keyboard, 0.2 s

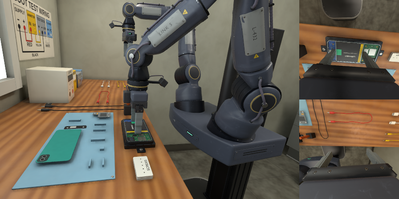R -123 15 942, 0 100 0, -32 0 95, 110. L -30 233 513, 0 100 0, 22 0 -98, 87. Camera 1085, 2 27 96, 100 -7 0

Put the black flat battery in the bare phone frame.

L> a1 r2 x40
